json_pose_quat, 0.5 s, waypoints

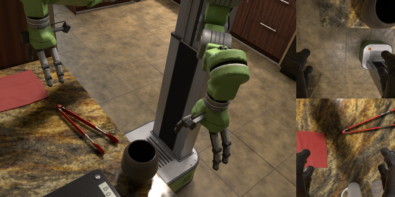R 636 22 216, 0 0 -100, 0 100 0, 126, tips 18 -74 147, 18 74 147, -18 74 147, -18 -74 147. L 402 494 184, 0 0 -100, 0 -100 0, 126, tips 18 74 147, 18 -74 147, -18 -74 147, -18 74 147. Camera 879 760 773, -52 -54 -66, -79 61 12
{"right": {"position": [0.636, 0.022, 0.216], "rotation": [0.001, 0.000, -1.000, 0.000], "gripper": 0.126, "thumb": [0.018, -0.074, 0.147], "index": [0.018, 0.074, 0.147], "middle": [-0.018, 0.074, 0.147], "ring": [-0.018, -0.074, 0.147]}, "left": {"position": [0.402, 0.494, 0.184], "rotation": [0.001, -1.000, 0.001, 0.000], "gripper": 0.126, "thumb": [0.018, 0.074, 0.147], "index": [0.018, -0.074, 0.147], "middle": [-0.018, -0.074, 0.147], "ring": [-0.018, 0.074, 0.147]}}

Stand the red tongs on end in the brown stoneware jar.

{"right": {"position": [0.627, 0.037, 0.204], "rotation": [0.002, 0.089, -0.996, 0.001], "gripper": 0.108, "thumb": [0.018, -0.062, 0.147], "index": [0.018, 0.061, 0.147], "middle": [-0.018, 0.061, 0.147], "ring": [-0.018, -0.061, 0.147]}, "left": {"position": [0.401, 0.511, 0.184]}}
